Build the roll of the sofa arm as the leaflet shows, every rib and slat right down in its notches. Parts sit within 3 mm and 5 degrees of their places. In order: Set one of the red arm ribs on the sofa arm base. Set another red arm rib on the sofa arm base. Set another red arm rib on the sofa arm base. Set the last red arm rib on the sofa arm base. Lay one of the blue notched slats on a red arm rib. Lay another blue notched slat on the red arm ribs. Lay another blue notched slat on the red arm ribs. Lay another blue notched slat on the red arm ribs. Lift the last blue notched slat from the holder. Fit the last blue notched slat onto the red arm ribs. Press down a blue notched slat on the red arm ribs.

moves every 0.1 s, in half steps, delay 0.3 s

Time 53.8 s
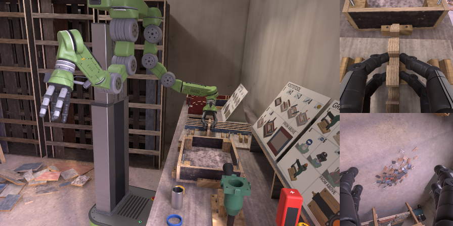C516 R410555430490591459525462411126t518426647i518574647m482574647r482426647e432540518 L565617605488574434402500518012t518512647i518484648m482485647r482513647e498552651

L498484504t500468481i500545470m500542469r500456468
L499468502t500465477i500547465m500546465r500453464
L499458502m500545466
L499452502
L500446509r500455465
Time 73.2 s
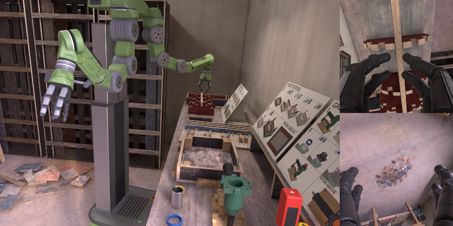C516 R410555431490590459525462411126t518426647i518574647m482574647r482426647e432539519 L572585731493600502404492528019t519518647i518482647m482482647r482518647e515533684

L508510409499540502500
L509510407499538502500
Re500498500 L508510409501538503500e492520459
L510512410501538503500
L510512410501538503500
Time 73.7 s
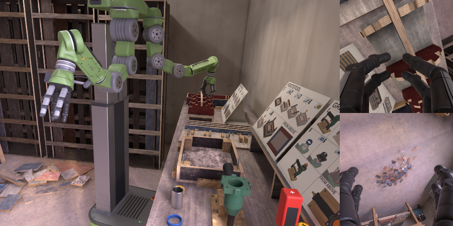C516 R410555430489591459525462411126t518426647i518574647m482574647r482426647e432539519 L576588706492599507420490560019t519518647i518482647m482482647r482518647e512539670

L510510410499540502500
L508510409499540502500
L508510409502538501500
L508510409502538501500
L508510409500538500500
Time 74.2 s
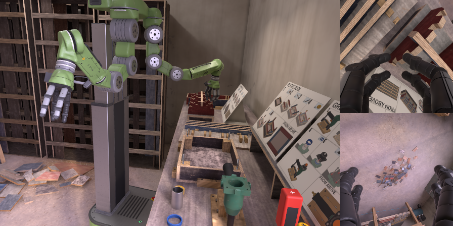C516 R410555430490591459525462411126t518426647i518574647m482574647r482426647e432539519 L580591681493599511447487584019t519518647i518482647m482482647r482518647e510543660

L510510410500538500500
L510510410502538501500
L510510410502538501500
L509516412500538500500
L507534420500536500500
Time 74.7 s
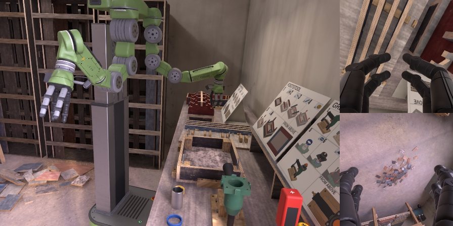C516 R410555430490591459525462411126t518426647i518574647m482574647r482426647e432539519 L583593657497599515480485597019t519518647i518482647m482482647r482518647e509545650

L506554430500530500500
L505572453500520500500
L503578474498512499500
L500566491499506497500
L497546501
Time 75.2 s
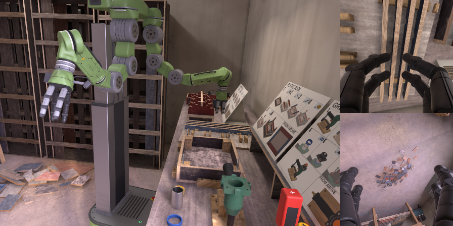C516 R410555430490591459525463411126t518426647i518574647m482574647r482426647e432539519 L587601634501598517512483598019t519518647i518482647m482482647r482518647e511547642

L498522504
L498506504498500499500
L498500504
hold
hold
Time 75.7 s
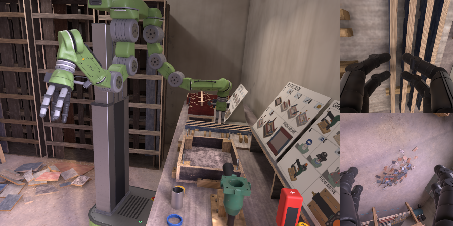C516 R410555430490591459525462411126t518426647i518574647m482574647r482426647e432539519 L587616630503598518518482597019t519518647i518482647m482482647r482518647e511550641

hold
hold
L500500504
hold
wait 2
L499516502e503490499
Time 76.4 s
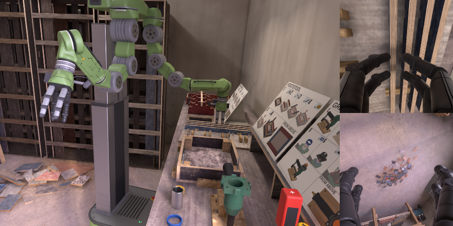C516 R410555430490591459525462411126t518426647i518574647m482574647r482426647e432539519 L587616630503598517518483597019t519518647i518482647m482482647r482518647e511550641

L499532502
L498540504
L499540502
L499530502499500497500
L499522502
L499512502
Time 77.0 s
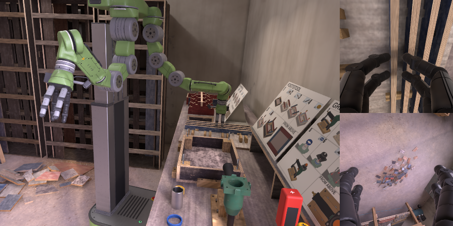C516 R410555430490591459525463411126t518426647i518574647m482574647r482426647e432538520 L587622630502598517518483597019t519518647i518482647m482482647r482518647e512549641

hold
hold
Lt500497500i500503500m500503500r500497500
Lt500495500i500505500m500505500r500495500
Lt500495500m500505500r500495500
Lt500495500i500505500m500505500r500495500
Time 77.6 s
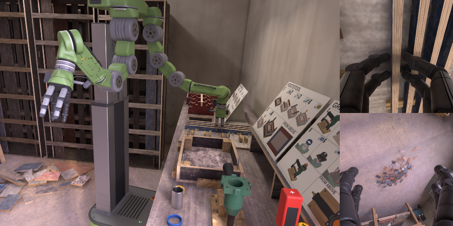C516 R410555430490591459525462411126t518426647i518574647m482574647r482426647e432538520 L587627630503598517518483597019t519518647i518482647m482482647r482518647e513549640

Lt499500500i500500499m500501500r500495500
Lt500498499i500502499m500502499r500498499
Lt500485493i500521490m500521490r500480490
Lt500473485i500538478m500538477r500464477
Lt500466478i500547465m500547464r500455465
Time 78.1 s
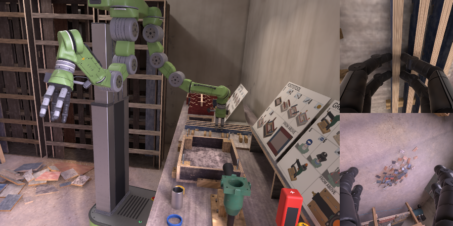C516 R410555430490591459525463411126t518426647i518574647m482574647r482426647e432538520 L587627630503598517518483597013t518514647i518485647m482485647r482513647e513549640

Lt500467478r500456466
L498494504
L498482504r500457467
L496466503
L488446505500498500500
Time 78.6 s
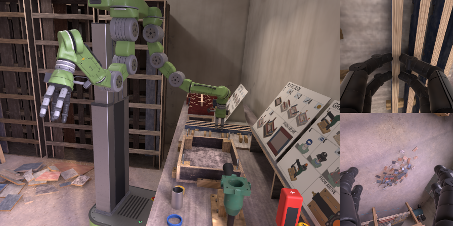C516 R410555430490591459525463411126t518426647i518574647m482574647r482426647e432538520 L587627630503599517518483597007t518510646i518487646m482487646r482510645e513550640

L477432506500494500500
L467418507500492500500
L459408508499492502500
L455402508499490502500
L456402510499490502500
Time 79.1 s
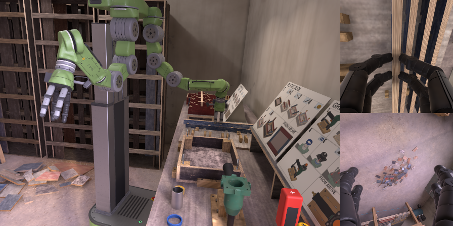C516 R410555430490591459525462411126t518426647i518574647m482574647r482426647e432538520 L584615631504598517515483597007t519510645i518487646m482487646r482511645e509550641

L458406518501486503500
L462412532501482503500
L477434556499474502500
Re500502500 L492458578499466502500e498462521
L503480590499462502500
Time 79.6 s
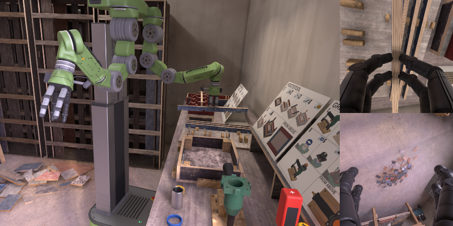C516 R410555430490591459525463411126t518426647i518574647m482574647r482426647e433538520 L573590634502599517505483598007t519510645i518487646m482487646r482510645e500545644

L510492594499462502500
L512498595499462502500
L510498594500464500500
L510498594500464500500
L511498593501462498500
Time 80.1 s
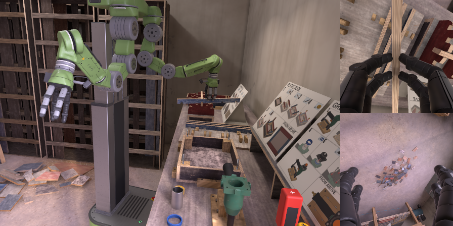C516 R410555430490591459525462411126t518426647i518574647m482574647r482426647e433539520 L572582654496599515475485596007t519510645i518487646m482487646r482510645e499538650

L511498593501462498500
L510498594501464498500
L511498593501464498500
L511498593501464498500
L511498593501462498500
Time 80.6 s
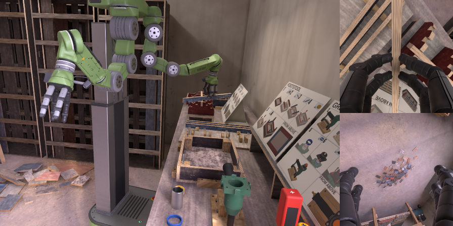C516 R410555430490591459525462411126t518426647i518574647m482574647r482426647e432539519 L574582679491599512444485581007t519510645i518487646m482487646r482510645e504535657

L510498594501462498500
L510498594501464498500e533486548
L511498593501464498500e532484549
Re501496503 L512498591501464498500e535480553
L513496593501464498500e532472554
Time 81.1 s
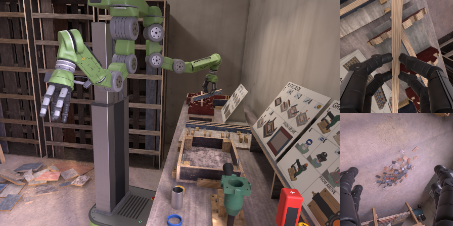C516 R410555430490591459525462411126t518426647i518574647m482574647r482426647e432539519 L576582704488599508420485558007t519510645i518487646m482487646r482510645e513531668

Re502496501 L513496593501462498500e535470557
Re500498500 L511500590502464496500e532470558
L509512580502468496500
L506526565502474496500
L505532537501486498500
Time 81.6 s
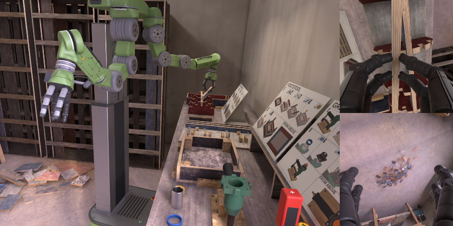C516 R410555431490591459525463411126t518426647i518574647m482574647r482426647e432538520 L579582728486599503405486527007t519510645i518487646m482487646r482510645e522524683

L502532513501496498500
L500520500
hold
hold
Lt500469480i500546465m500546464r500457468
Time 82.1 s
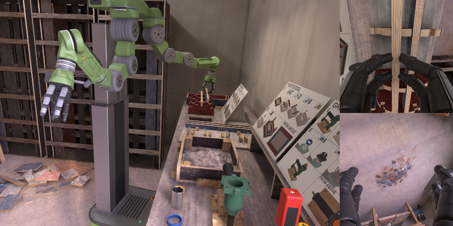C516 R410554431490591459525462411126t518426647i518574647m482574647r482426647e433538520 L580590740486599501402486512007t519510645i518487646m482487646r482510645e527520693

hold
hold
hold
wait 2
L496500498499500497500
L494504499500500496500
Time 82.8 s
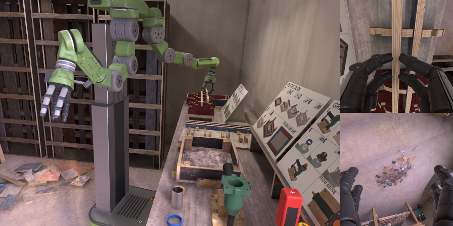C516 R410555431490591459525462411126t518426647i518574647m482574647r482426647e433538520 L581590740487599502402487512007t519510645i518487646m482487646r482510645e527521693

L494508499500500496500
L496512500
L496514500499500497500
L496516500
L496516500
L497516501
